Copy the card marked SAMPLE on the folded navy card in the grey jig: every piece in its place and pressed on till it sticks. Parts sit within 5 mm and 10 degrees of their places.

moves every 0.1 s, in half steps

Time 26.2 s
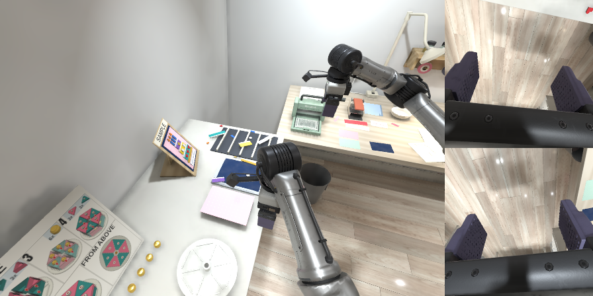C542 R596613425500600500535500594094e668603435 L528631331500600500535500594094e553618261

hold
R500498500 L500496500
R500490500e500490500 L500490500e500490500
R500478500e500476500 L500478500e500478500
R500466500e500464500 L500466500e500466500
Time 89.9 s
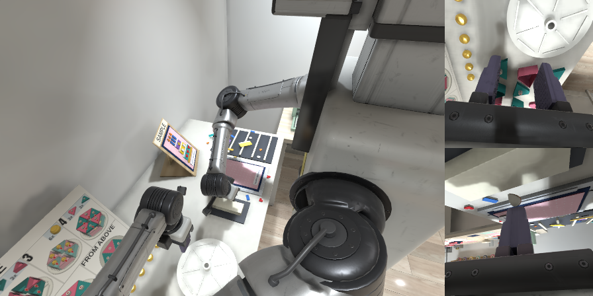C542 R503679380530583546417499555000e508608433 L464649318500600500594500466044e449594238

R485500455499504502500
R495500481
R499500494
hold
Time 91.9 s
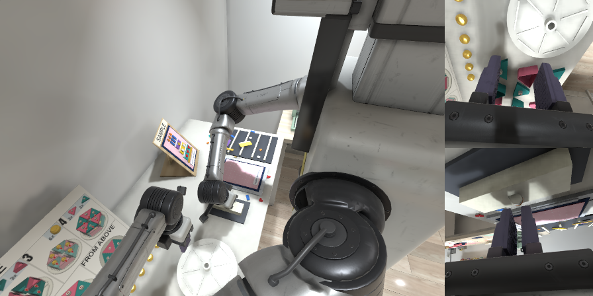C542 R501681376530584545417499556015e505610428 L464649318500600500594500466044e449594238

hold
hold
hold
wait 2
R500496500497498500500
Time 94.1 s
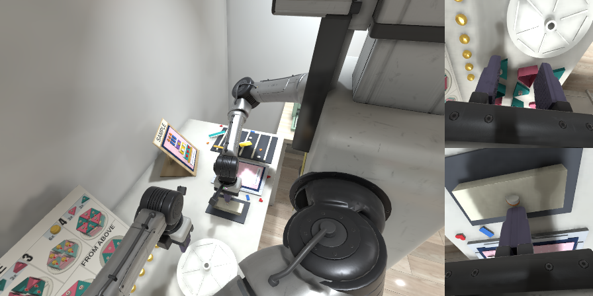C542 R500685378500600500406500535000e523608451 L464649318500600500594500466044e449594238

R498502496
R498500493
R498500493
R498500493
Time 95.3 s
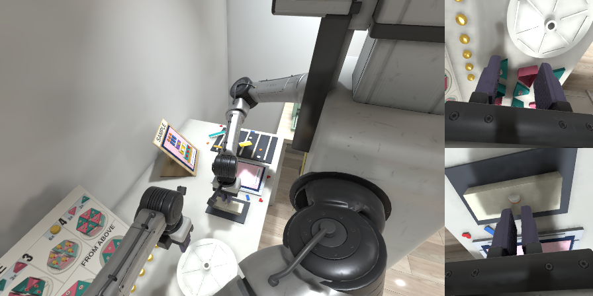C542 R499680375500600500406500535015e521607449 L464649318500600500594500466044e449594238

R497460495
R498468496
R500480497
hold
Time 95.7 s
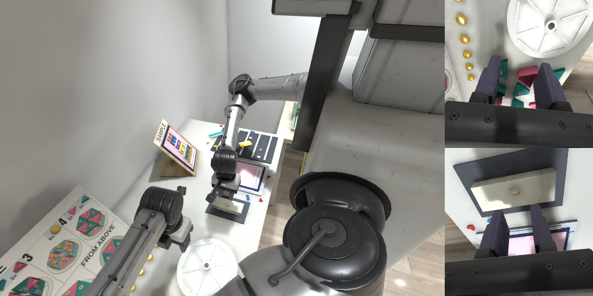C542 R499674375500600500406500535030e520604450 L464649318500600500594500466044e449594238

R500496500
hold
hold
R498502499500488500500
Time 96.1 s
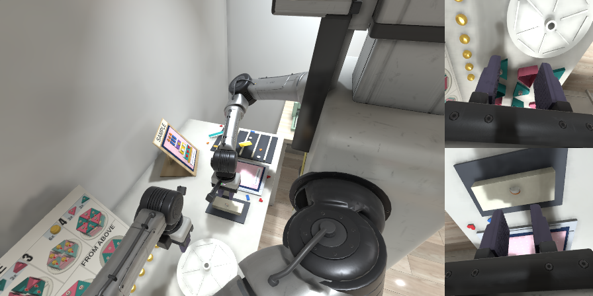C542 R499674375500600500406500534030e520604450 L464649318500600500594500466044e449594238

R500504497500474500500
R500508497500450500500
R500510497500428500500e478476490
R498512496500410500500e470468486
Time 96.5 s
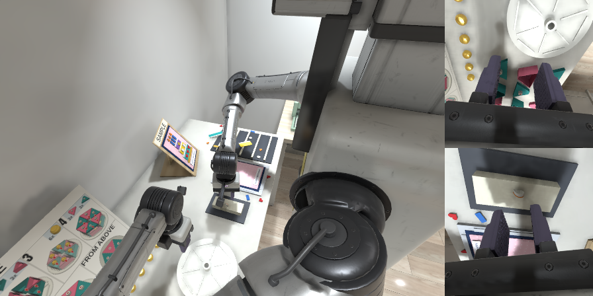C542 R499676374500600500400500494030e517601448 L464649318500600500594500466044e449594238

R498512496500400500500e470468483
R498514496498396499500e468466479
R500514497498396499500
R500512497500404500500
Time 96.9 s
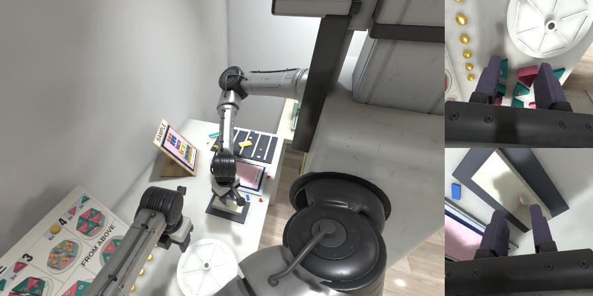C542 R499679373500600500429500429030e511595445 L464649318500600500594500466044e449594238

R501510496500414500500
R500508497500438500500
R498506499500460500500
R500506500500482500500
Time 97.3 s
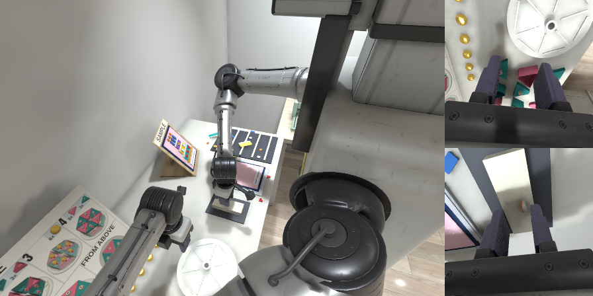C542 R498681373500600500463500407030e507591441 L464649318500600500594500466044e449594238

R500508500
R501516498
R501522498e509526502
R501524498e515534507
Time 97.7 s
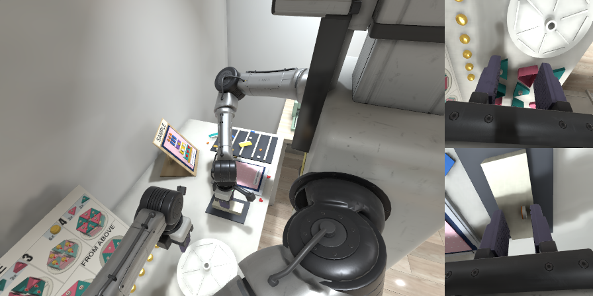C542 R499684372500600500463500407030e507593441 L464649318500600500594500466044e449594238

R499520502e515530507
R499514502e509518505
R500508503
R502502504
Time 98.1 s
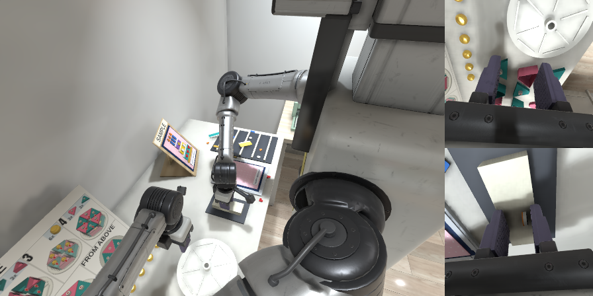C542 R499687373500600500463500407030e509598441 L464649318500600500594500466044e449594238

R504500508
R504500511
R504500514
R504500514
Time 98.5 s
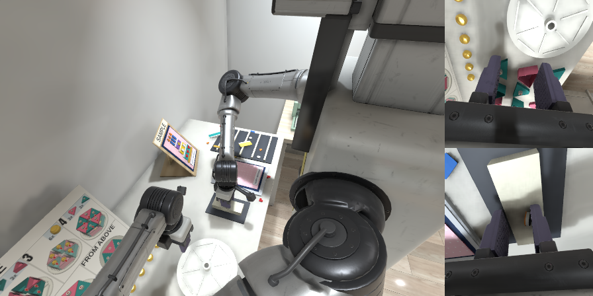C542 R499687375500600500463500407030e510597443 L464649318500600500594500466044e449594238

R504500511
R504500508
hold
R500498500
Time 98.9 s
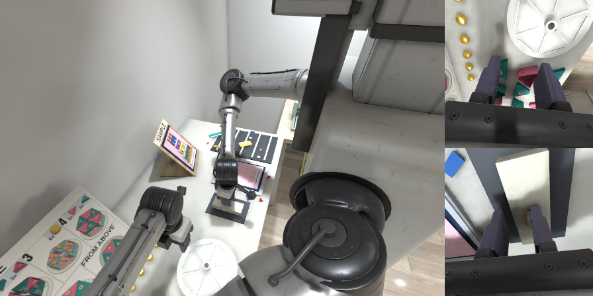C542 R500687377500600500463500407030e511597445 L464649318500600500594500466044e449594238

R498498493
R494496485
R492496478
R492496478
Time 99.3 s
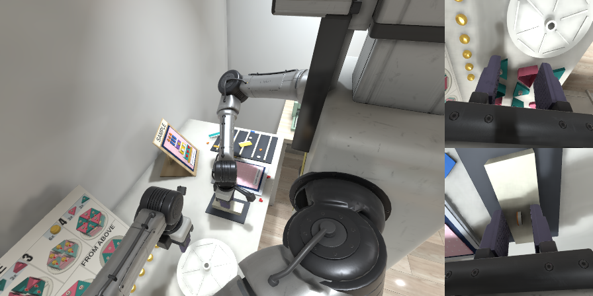C542 R499686373500600500463500407030e510597443 L464649318500600500594500466044e449594238

R492496481
R493496487
R495496491
R498496493
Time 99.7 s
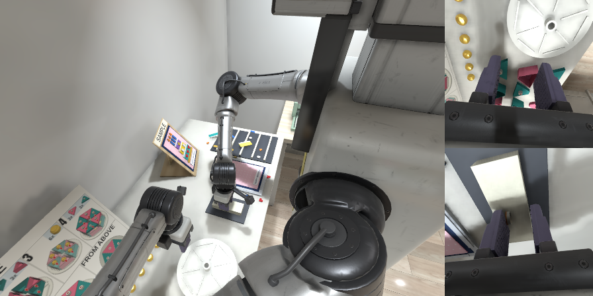C542 R498685371500600500463500407030e508597440 L464649318500600500594500466044e449594238

R499498494
R497498495
R497496495
R497496495
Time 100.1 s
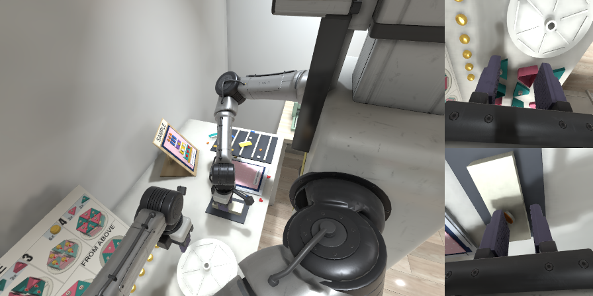C542 R497684370500600500463500407030e507597439 L464649318500600500594500466044e449594238

hold
R498498499
R502494501
R502484504
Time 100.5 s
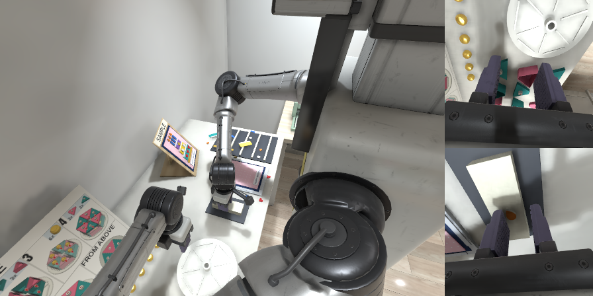C542 R497683369500600500463500407030e507597439 L464649318500600500594500466044e449594238

R504476508
R504470508
R504468508
R502474507
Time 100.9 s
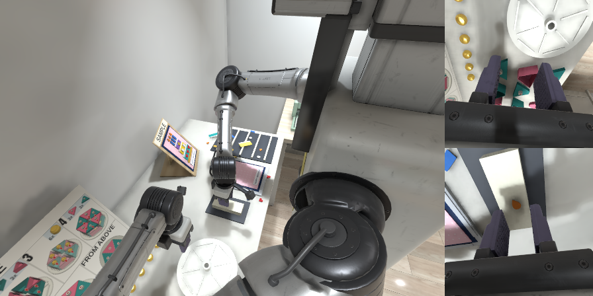C542 R498677371500600500463500407030e508593442 L464649318500600500594500466044e449594238

R502484507
R502492504
hold
hold
hold
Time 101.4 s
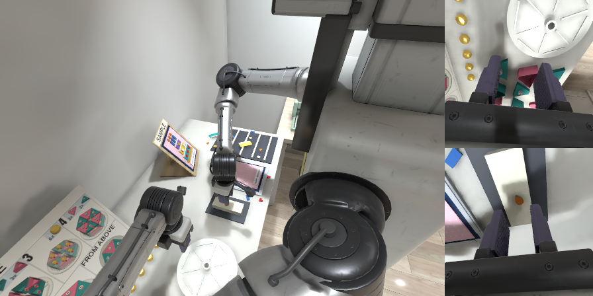C542 R498676372500600500463500407030e508591443 L464649318500600500594500466044e449594238

R500500500500490500496
R500500500500478500500
R498500499500460500500
R498502499498448499506
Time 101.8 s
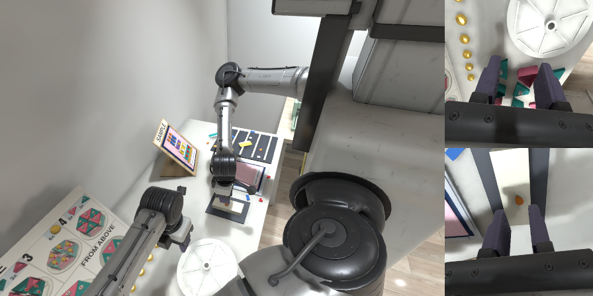C542 R498676372500600501477500403026e507589442 L464649318500600500594500466044e449594238

R498500499498454499514
R500500500500468500500
R501500498500484500500
R500500500
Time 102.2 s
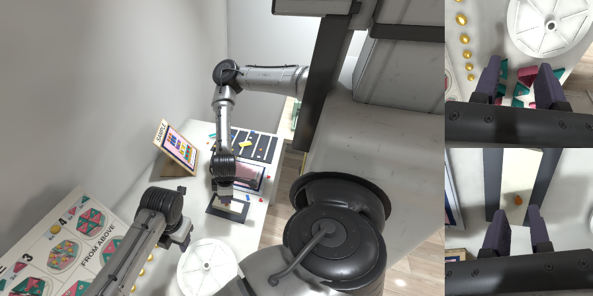C542 R498676371500600500502500400027e505586440 L464649318500600500594500466044e449594238

hold
R499500502500500500490
hold
hold
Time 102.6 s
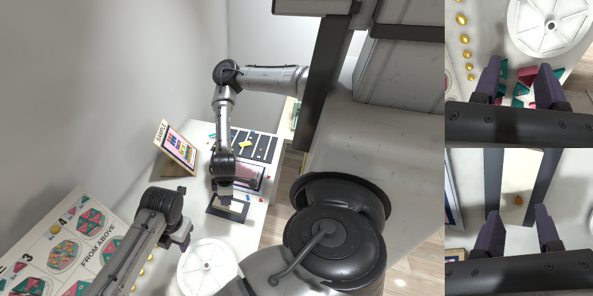C542 R498676372500600500502500400040e505586440 L464649318500600500594500466044e449594238

hold
hold
hold
R500504500499502502500
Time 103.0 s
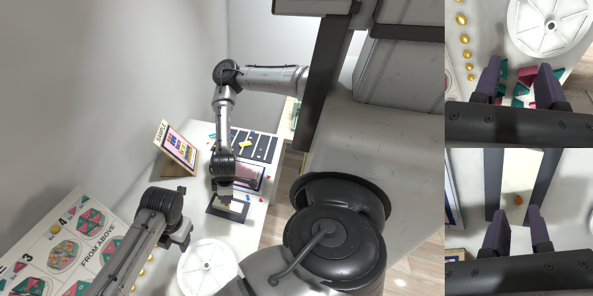C542 R498676372500600500502500400026e505586440 L464649318500600500594500466044e449594238

R500512500499504502500
R500524500
R501532498
R501538498e507538495
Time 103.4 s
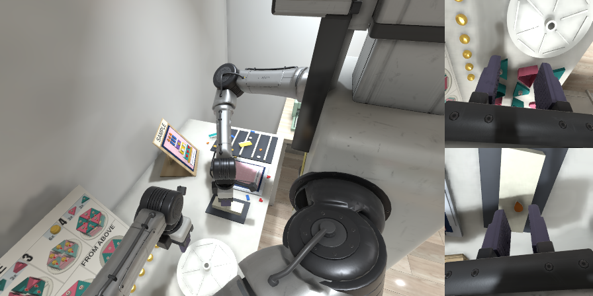C542 R498681372500600500501500400026e506590440 L464649318500600500594500466044e449594238

R500536500e514546501
R500528500e515538504
R500516500
R497508500
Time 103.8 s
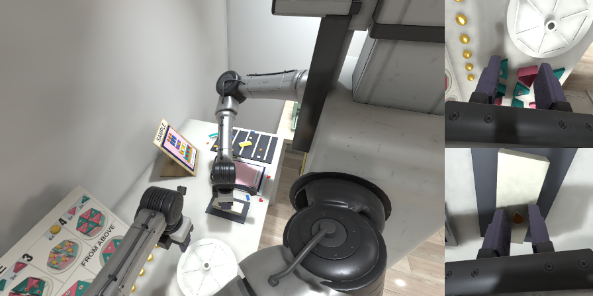C542 R498686371500600499501499400026e508597440 L464649318500600500594500466044e449594238

hold
R500500500
R501498498500500500474
hold
R500500500
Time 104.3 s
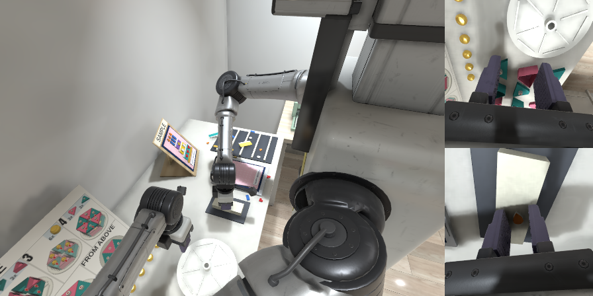C542 R498686371500600500500500400026e508597440 L464649318500600500594500466044e449594238

hold
hold
hold
hold
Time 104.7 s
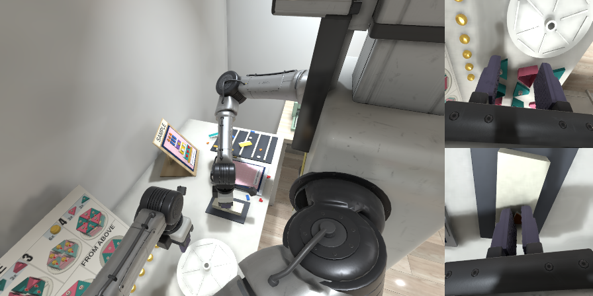C542 R498686372500600500500500400011e508597440 L464649318500600500594500466044e449594238

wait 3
R500492500
R500482503500504500500
R499476507500516500500
R500480516500534500500
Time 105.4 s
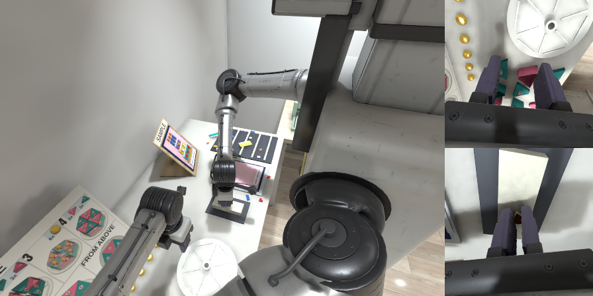C542 R498683372500600500496500400011e508595442 L464649318500600500594500466044e449594238

R499488527501560498500
R497496539501582498500
R498500544500596500500
R498500547502602501500
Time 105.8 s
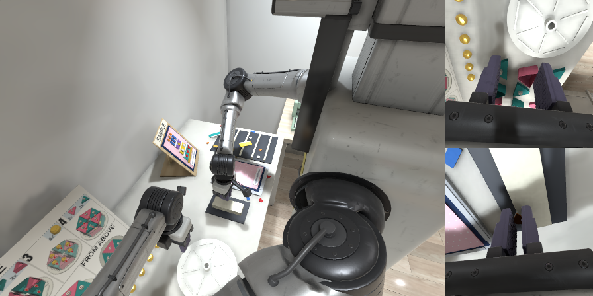C542 R497682379500600500446500416011e517598449 L464649318500600500594500466044e449594238

R500500548502604501500
R498502547500606500500
R498502550500606500500
R497500549500606500500e551514529
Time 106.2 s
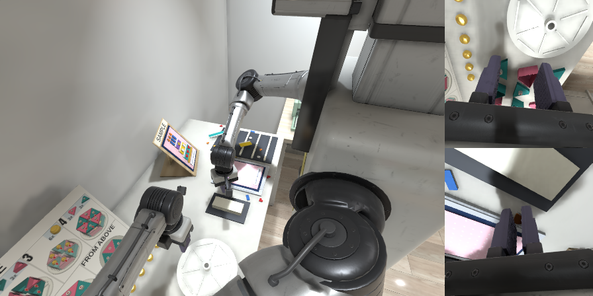C542 R497682389500600500403500475011e529604457 L464649318500600500594500466044e449594238

R497500549500606500500
R498500547500604500500
R500502548501604498500
R500500548503606500500
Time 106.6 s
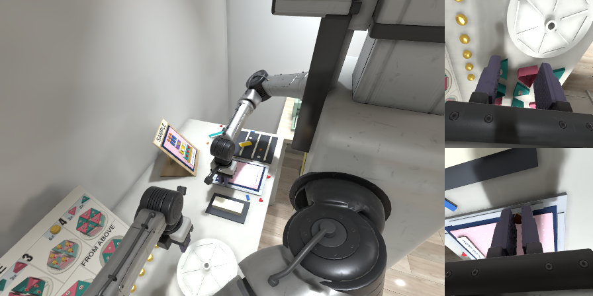C542 R497682399500600500413500548011e540606462 L464649318500600500594500466044e449594238

R498500547502606501500e543508517
R497500549500606500500
R497500549500604500500
R498502547500604500500
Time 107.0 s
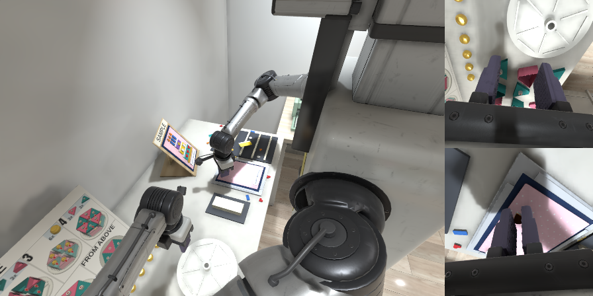C542 R496682409500600500469500595011e549608465 L464649318500600500594500466044e449594238

R499504543500596500500
R498508537500584500500e526506506
R499512527502560501500e516504503
R497512516502536501500
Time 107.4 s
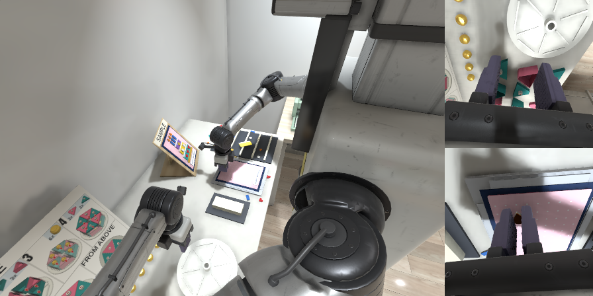C542 R496683417500600500527500596011e555610466 L464649318500600500594500466044e449594238

R499508507500516500500
hold
hold
R500500500500500500500
hold
